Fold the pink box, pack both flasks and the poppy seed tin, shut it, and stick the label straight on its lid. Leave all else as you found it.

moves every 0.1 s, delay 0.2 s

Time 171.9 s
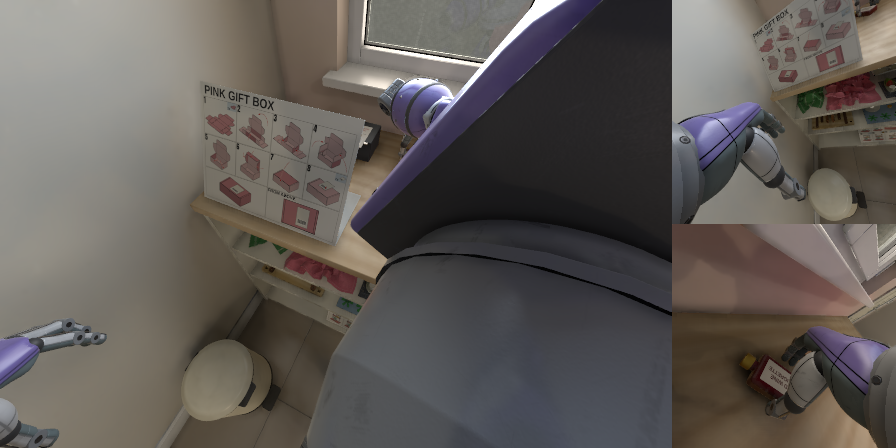C555 R562628407502599489598500520069t515505624i521588625m504588626r488589622e553559336 L416591251500600500509500400088t515504624i521401626m504402626r488401622e409555154 E445554

hold
R500501500t500506500i500494500m500494500r500495500
Rt500512500i500489500m500489500r500489500
R500502500t500513500i500488500m500488500r500488500
Rt500511500i500488500m500488500r500488500
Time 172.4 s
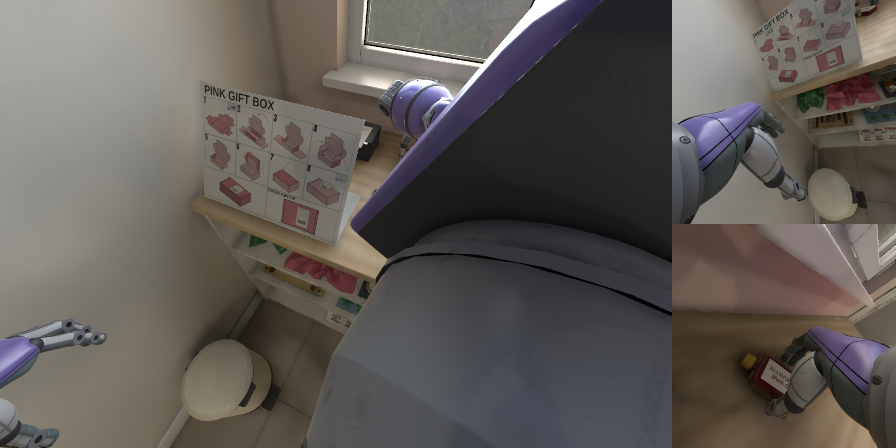C555 R562629407502599489598500520066t515506624i521587625m504587626r488588622e553559336 L416591251500600500509500400088t515504624i521401626m504402626r488401622e409555154 E445554

Rt500496500i500488500m500488500r500488500
Rt500507499i500496499m500498499r500499499
Rt501521497i500494498m500499498r500498499
R499501500t502532494i500493498m500499498r500501500
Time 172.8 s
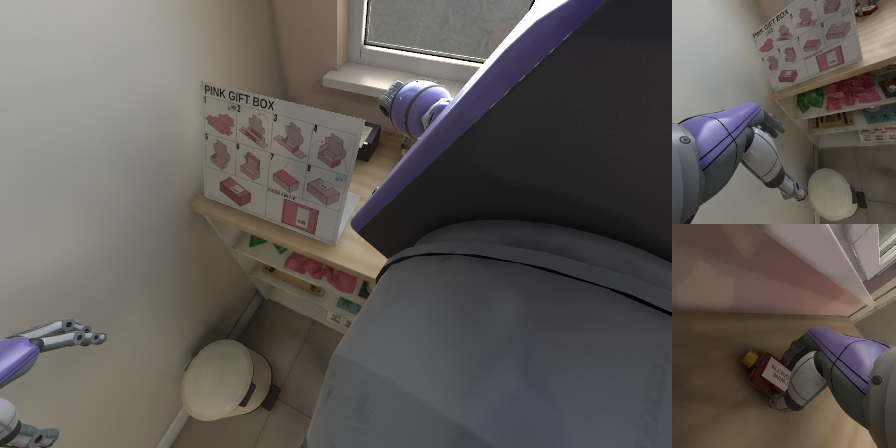C555 R562629407502599490598500520047t515510625i521572626m504572626r488572622e552559337 L416591251500600500509500400088t515504624i521401626m504402626r488401622e409555154 E445554

R500497500t502528494i500490498m500496498r500498500
R501481500t501528494i499485497m500491498
R501463501i499483497r500495499
R499454499500498500500
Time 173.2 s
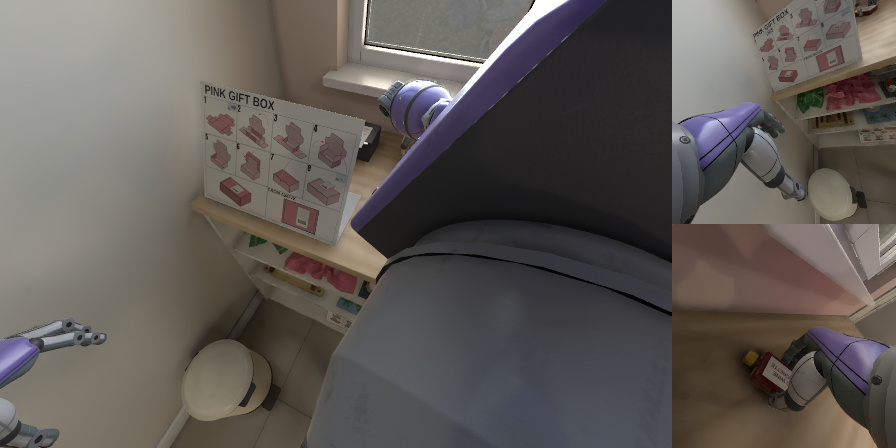C555 R562628407502599489598500520045t516516624i521576625m504576625r488576622e555557336 L416591251500600500509500400088t515504624i521401626m504402626r488401622e409555154 E445554

R496453497500496501500t500526494i500484497
R490451495501490501500e527446499
R482451491502483501500e521417500
R474453484502477501500
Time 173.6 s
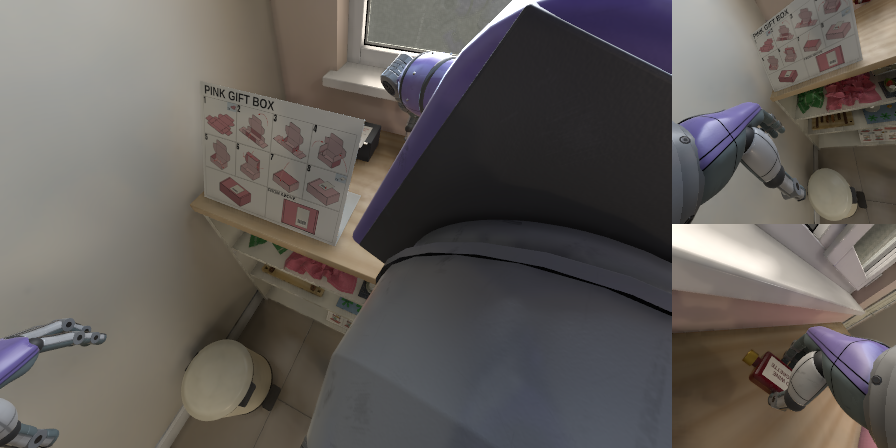C555 R561609407502600491597500524045t516516624i521576626m504575625r487575622e565542336 L416591251500600500509500400088t515504624i521401626m504402626r488401622e409555154 E445554

R473456479501475502500
R472456478501473502500
R473457479501472502500
R473456480501471502500
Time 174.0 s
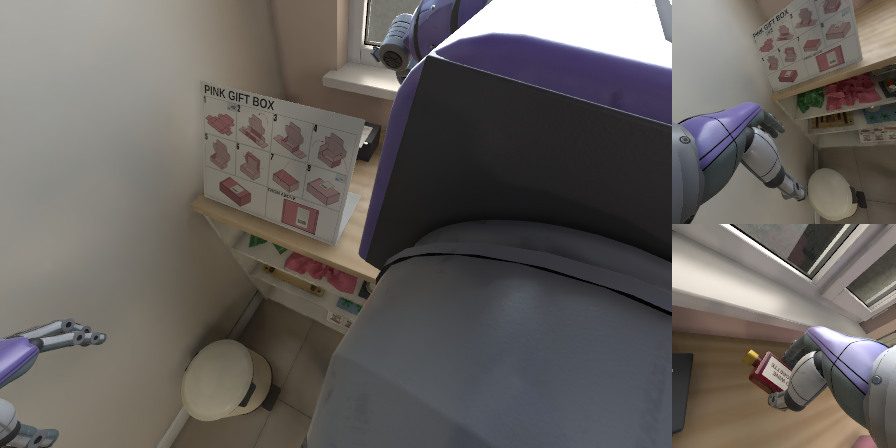C555 R550589400504600495583499556045t516516624i521576626m504575625r487575622e568505332 L416591251500600500509500400088t515504624i521401626m504402626r488401622e409555154 E445554

R472457480501471502500t499526494
R471457480502472503500
R470458480502472503500
R466462478502470502500
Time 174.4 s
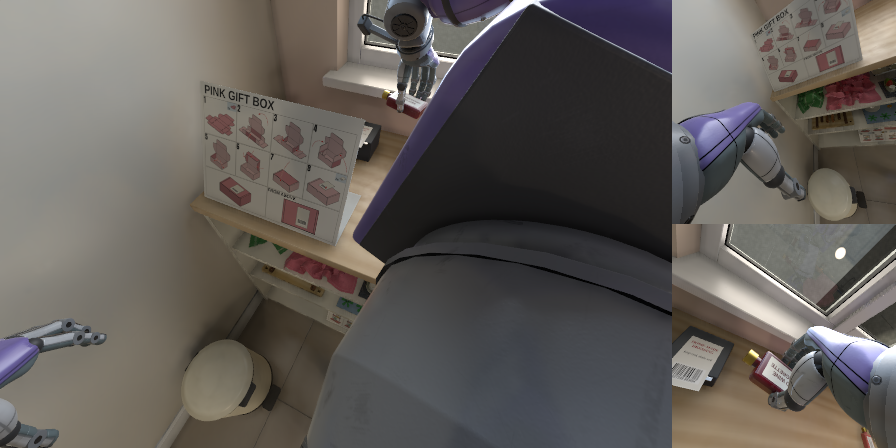C555 R540573393503600499556499583045t516516624i521575626m504575625r487575622e571492322 L416591251500600500509500400088t515504624i521401626m504402626r488401622e409555154 E445554

R463469475502469502500
R459478472503469502500
R456486471503470502500e508498489
R455493470502471502500
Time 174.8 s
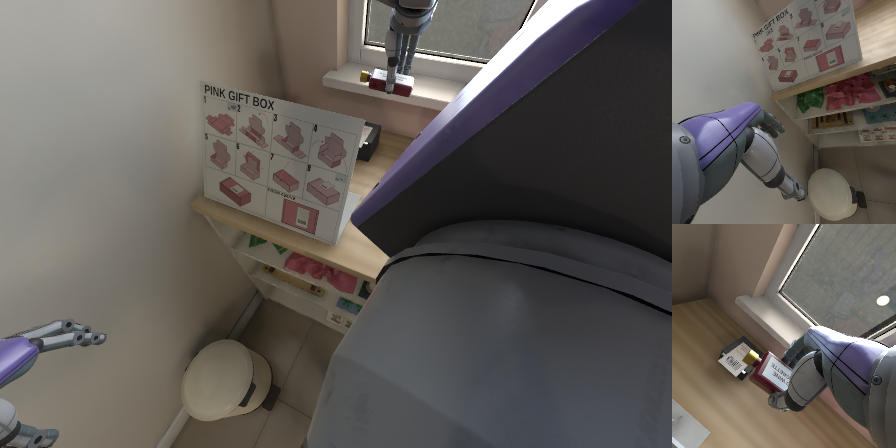C555 R525557383500600503516497599045t516516624i521575626m504575625r487575622e577484311 L416591251500600500509500400088t515504624i521401626m504402626r488401622e409555154 E445554

R455496470502471502500t498526494
R454498469502471503500
R454497469502471503500
R454497468502471502500
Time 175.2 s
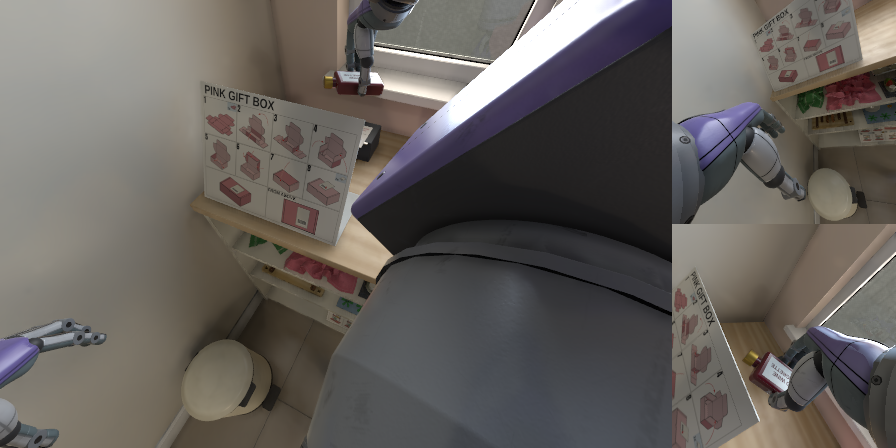C555 R504553368495600507467492594045t515516624i521575626m504575625r487575622e579486309 L416591251500600500509500400088t515504624i521401626m504402626r488401622e409555154 E445554

R455498469502472502500
R455498470502472502500
R454498469502471502500
R455497470502472502500e482516527
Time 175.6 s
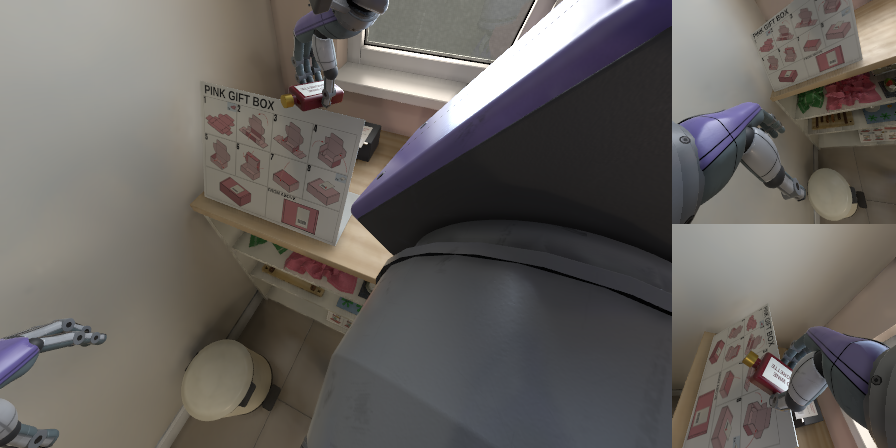C555 R484552354490599507431488571045t514515624i521575626m504575625r487575622e577491317 L416591251500600500509500400088t515504624i521401626m504402626r488401622e409555154 E445554

R455497470501472502500e477515528
R455498470501472502500e471510527
R458498472502474502500e468501521
R474499483501484502500e478498511
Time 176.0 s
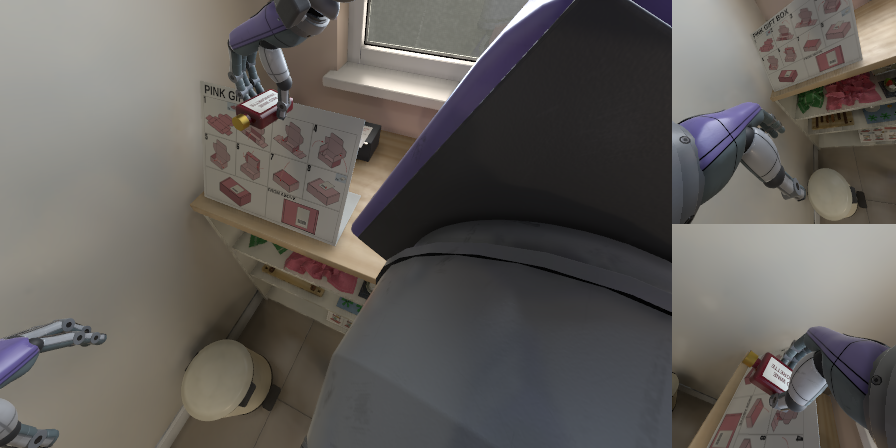C555 R464551340486599505408485536045t514515624i521575626m504575625r487575622e566497329 L416591251500600500509500400088t515504624i521401626m504402626r488401622e409555154 E445554

R490500494500494501500
hold
R500499501499500501500
hold
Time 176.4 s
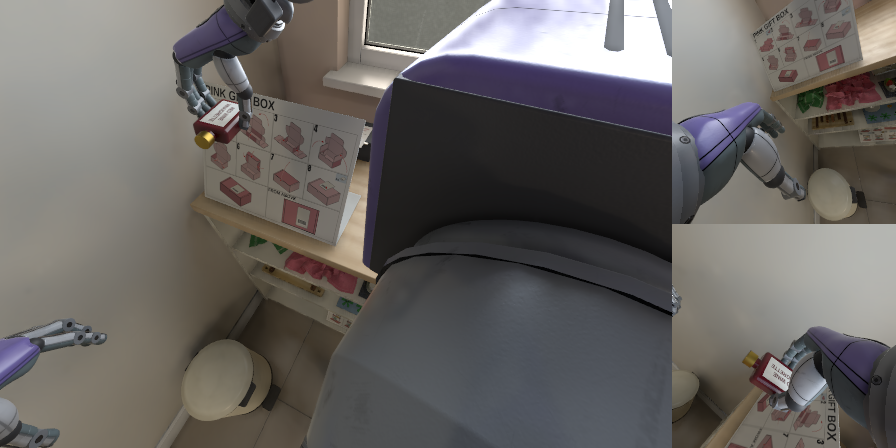C555 R455550334484599503403483517045t514515624i521575626m504575625r487575622e561496331 L416591251500600500509500400088t515504624i521401626m504402626r488401622e409555154 E445554

hold
R500500500t501527494
B498499495
B495496486
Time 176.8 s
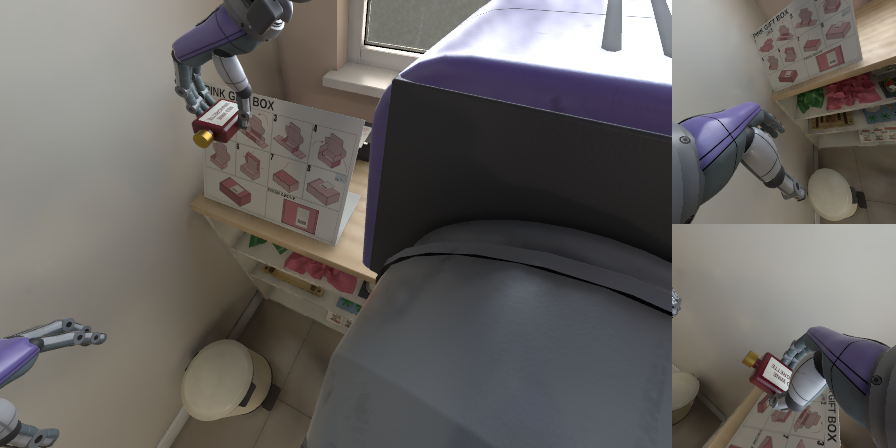C555 R455550334483598503403483517045t514515624i521575626m504575625r487575622e561496332 L416591251500600500509500400088t515504624i521401626m504402626r488401622e409555154 E445554

B490493474
B486491464
B483489455
B480487448
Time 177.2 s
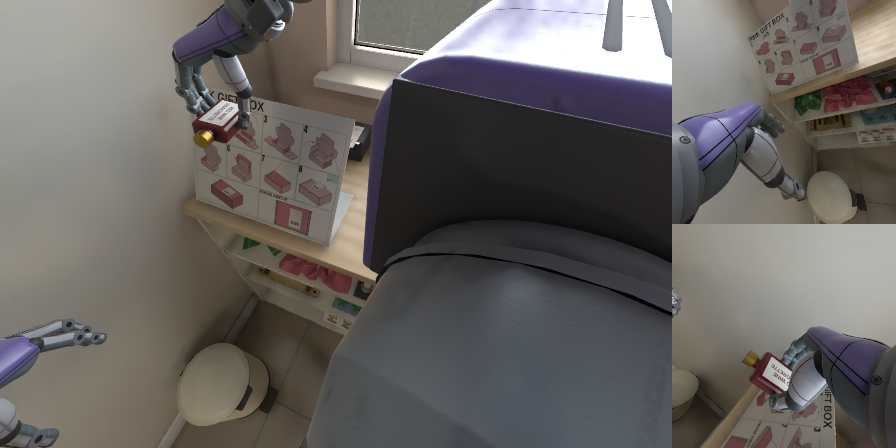C555 R455551334483599503403483517045t514516624i521575626m504575625r487575622e561496332 L416591251500600500509500400088t515504624i521401626m504402626r488401622e409555154 E445554

B477485440
B474484433
B472483427
B470482423
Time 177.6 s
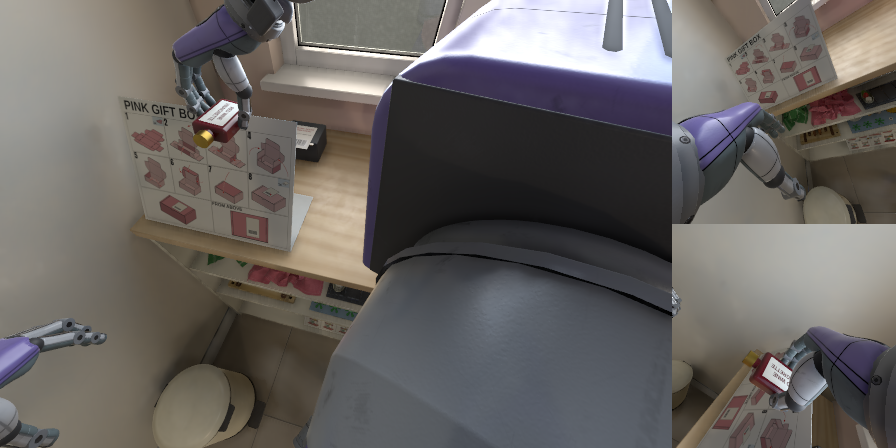C555 R455551334483598502403483517045t514516624i521575626m504575625r487575622e566496330 L416591251500600500509500400088t515504624i521401626m504402626r488401622e409555157 E445554

B470481421
B469481421
B469481420
B470482423
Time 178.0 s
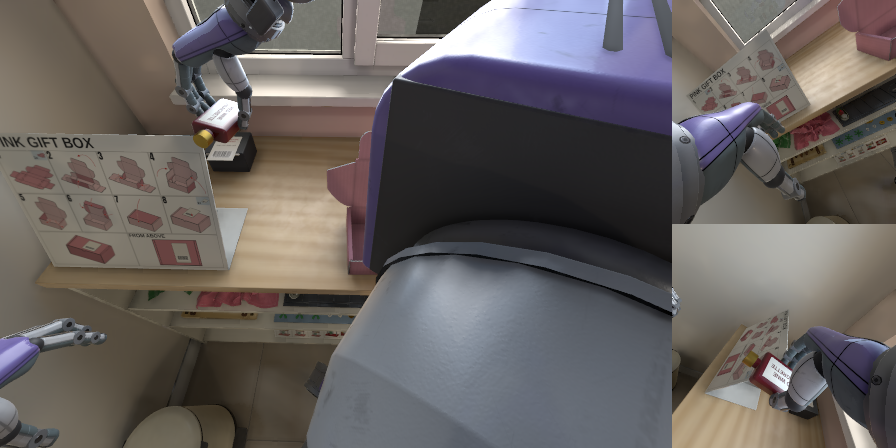C555 R455550334483598502403482517045t514516624i521575626m504575625r487575622e566496330 L416591251500600500509500400088t515504624i521401626m504402626r488401622e409555157 E445554

B471482423
B473483429
B475484435
B477486442
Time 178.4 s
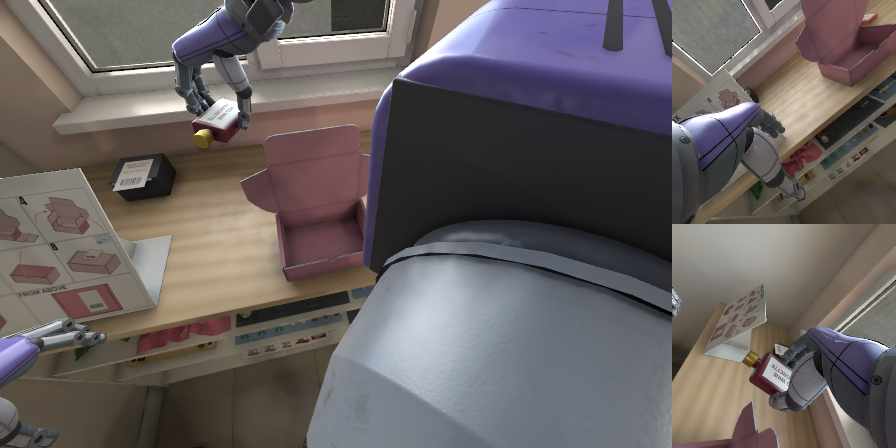C555 R455550334482598502403482517045t514516624i521575626m504575625r487575622e565496330 L416591251500600500509500400088t515504624i521401626m504402626r488401622e408555156 E445554

B481488449
B484490457
B488492468
B492494479
